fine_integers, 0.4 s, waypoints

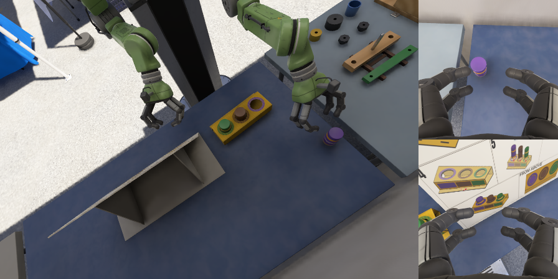R 372 -247 119, 59 -31 -74, -46 -89 0, 42, tips 18 -29 131, 18 29 130, -18 29 131, -18 -29 131. L 640 150 100, 67 2 -74, 3 -100 0, 54, tips 18 35 134, 18 -35 134, -18 -34 135, -18 35 134. Base. Camera 755 -153 655, -43 0 -90, 49 84 -23
37183,-24740,11903,27053,-6647,10390,4191,1850,-2910,13072,1842,2881,13033,-1842,2882,13073,-1842,-2882,13081,64005,14956,9997,-29212,-453,-11177,5376,1810,3459,13412,1842,-3518,13447,-1842,-3448,13482,-1842,3456,13439,0,0,0

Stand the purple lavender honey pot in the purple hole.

37225,-24736,11881,27099,-6579,10361,4211,1850,-2974,13101,1842,2928,13038,-1842,2908,13082,-1842,-2887,13092,66746,17325,9377,-29028,-1152,-11195,5365,1811,3409,13346,1842,-3482,13401,-1842,-3477,13489,-1842,3439,13449,-42,-26,0
